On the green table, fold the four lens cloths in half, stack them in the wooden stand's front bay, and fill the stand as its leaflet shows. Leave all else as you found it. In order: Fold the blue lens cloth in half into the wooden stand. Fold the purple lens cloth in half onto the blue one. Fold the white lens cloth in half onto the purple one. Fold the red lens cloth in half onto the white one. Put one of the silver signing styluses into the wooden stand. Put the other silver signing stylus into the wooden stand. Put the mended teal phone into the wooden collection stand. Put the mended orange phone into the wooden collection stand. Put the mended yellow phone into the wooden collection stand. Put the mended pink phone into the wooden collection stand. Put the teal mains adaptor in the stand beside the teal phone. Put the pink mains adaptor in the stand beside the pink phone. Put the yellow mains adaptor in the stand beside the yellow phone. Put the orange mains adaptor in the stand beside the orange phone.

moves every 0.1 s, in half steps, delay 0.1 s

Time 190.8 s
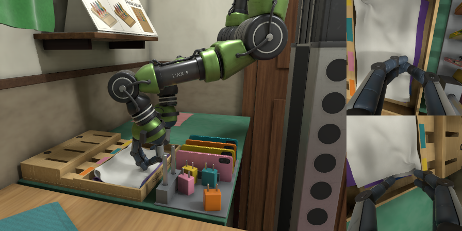C514 R477576462446584500421449534039t500471645i512528647m488528647e559492516 L480577423489594532593521469000t500500641i512499644m488500645e552494417

R506506503492490501500t500487502 L506488517517520508500
R504506500490488501500t500487501 L510490517519524506500t500484491i500514492m500514492
R504506502490488501500 L512492519524530505500t500490495i500509496m500509495
R504506502488488503500t500488501 L514494522524532501500t500496498i500504498m500504498
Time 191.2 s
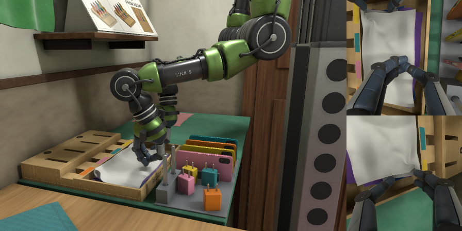C514 R477576462446584493419451532040t500470646i512528647m488528647e560493518 L482575426490590543587528460000t500500642i512499645m488500645e554494417

R504506502488488501500 L516496524524534499500t500502501i500499500m500499500
R504506502488488501500 L516496524523534496500t500505502i500497501m500498501
R504506500490490501500 L515496526519534494500m500498501
R504506500492490501500t500490501 L515498528515534490500
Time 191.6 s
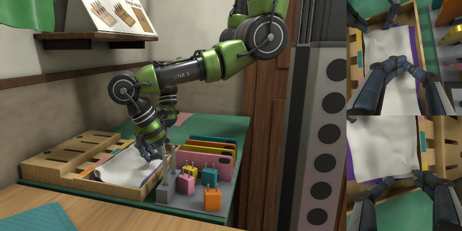C514 R477576462446583484418452530041t500470646i512528647m488528647e561493520 L484574430501584555579533448000t500503643i512496646m488497646e551494416

R504506500494492501500 L515498532514534485500t500503501
R504506500494492501500 L514500534512536481500i500499500
R504506500494494501500 L514502536513538477500t500503501
R504506500494494501500t500491501 L514502538513538477500
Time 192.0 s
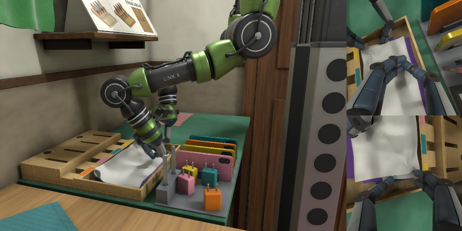C514 R477576462446582478417453528041t500470645i512528647m488528647e562493520 L487575435520578559570530436000t500503642i512496646m488497646e543492417

L514502536511534477500m500499500
R502506500496496500500 L513500530510528481500t500503501
L510502521505518487500
L509504513503510492500
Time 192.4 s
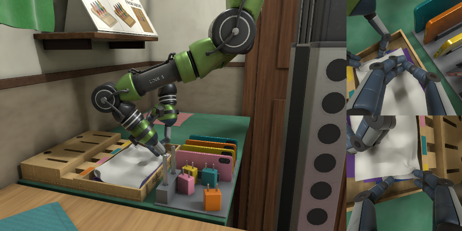C514 R477576462447581475416454528041t500470645i512528647m488528647e562493521 L489575441539572558562526426000t500504642i512496646m488497646e533490418

Rt500492502 L507510509m500498501
L506512505
L504512502
L502510500m500499500
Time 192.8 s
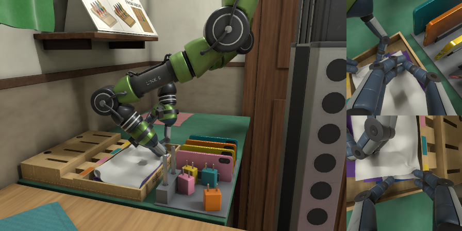C514 R477576462447581475416454528040t500470646i512528647m488528647e562493521 L490577442541571557561525425000t500505643i512495646m488496646e531489419

Rt500492501
hold
Li500501500m500501500
Lt500491496i500508497m500508496
Lt500482490i500515492m500516492
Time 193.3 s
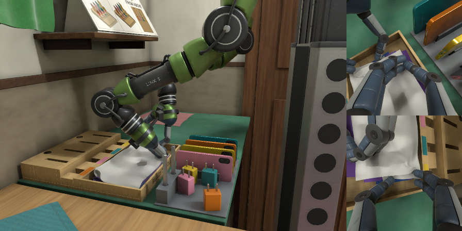C514 R477576462447581475416454528040t500470646i512528647m488528647e562493521 L490577442541571557561525425000t500505643i512496646m488496646e530489419

Rt500492501 Lt500478486i500518489m500519489
Lt500480488i500517490
Rt500493501 Li500516491
Lt500483490m500516491
L500500498t500483490
Li500515492
Lt500488493i500511494m500512494
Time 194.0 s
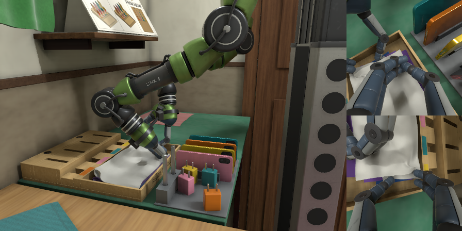C514 R477576462447581475416454528040t500470646i512528647m488528647e562493521 L490577441541571557561525425000t500499641i512499644m488499644e530489419

L502500500
Lt500483490i500516492m500516491
hold
R502504500 Lm500517491
R504504500 L502500502i500516491
L502502502
L504502502
